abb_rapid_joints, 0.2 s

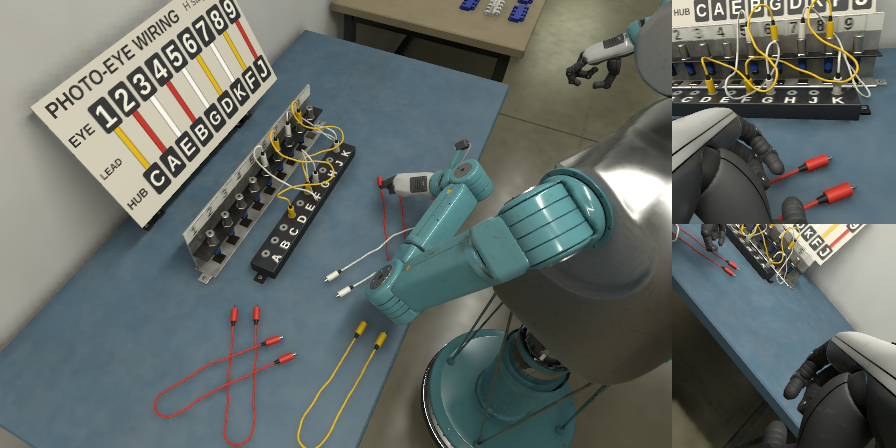R joints 51 90 -48 125 97 -51 -14, 387 -321 192, 0 0 -100, 70 72 0, 14, tips 17 26 106, 17 67 108, 6 44 74. L joints 27 29 -60 123 -16 -103 131, 441 152 46, 51 -27 -82, -46 -89 0, 15, tips 18 -26 106, 18 -67 107, 6 -44 74. Torso joints 350. Base. Camera -137 666 909, 52 -29 -80, -49 -87 0
T_ROB_R: MoveAbsJ [50.9,90.4,-48.1,125.3,97.0,-51.5,-13.6], vmax, fine, tool0;
T_ROB_R: g_MoveTo 14.1;
T_ROB_R: Set_thumb [16.9,26.4,106.5];
T_ROB_R: Set_index [17.3,67.4,107.9];
T_ROB_R: Set_middle [6.3,43.5,73.9];
T_ROB_L: MoveAbsJ [26.8,29.4,-59.9,122.7,-16.2,-102.8,130.7], vmax, fine, tool0;
T_ROB_L: g_MoveTo 14.5;
T_ROB_L: Set_thumb [17.6,-26.0,106.3];
T_ROB_L: Set_index [17.7,-67.5,107.2];
T_ROB_L: Set_middle [6.0,-43.6,74.0];
Set_torso [349.6];
Set_base [0.0,0.0,0.0];

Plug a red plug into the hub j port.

T_ROB_R: MoveAbsJ [50.9,90.4,-48.1,125.3,97.1,-51.5,-13.7], vmax, fine, tool0;
T_ROB_R: g_MoveTo 14.0;
T_ROB_R: Set_thumb [16.7,26.2,106.4];
T_ROB_R: Set_index [16.9,66.8,107.8];
T_ROB_R: Set_middle [6.3,43.5,73.2];
T_ROB_L: MoveAbsJ [28.3,28.4,-60.7,119.6,-15.6,-101.7,131.9], vmax, fine, tool0;
T_ROB_L: g_MoveTo 14.3;
T_ROB_L: Set_middle [6.5,-43.4,73.4];
Set_base [-0.1,0.0,0.0];
